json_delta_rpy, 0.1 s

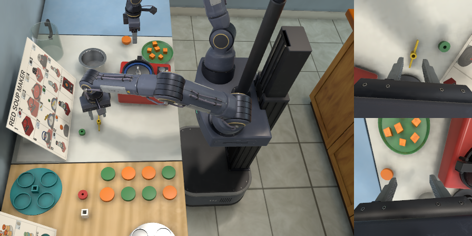R 460 -260 1013, 0 0 -100, -9 100 0, 71. L 610 124 926, -1 0 -100, 96 26 -1, 41. Base. Camera 442 945 2168, -11 -54 -83, -99 6 9

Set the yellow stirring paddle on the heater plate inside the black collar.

{"left": {"position": {"x": 0.2, "y": 0.2, "z": -4.4}}}
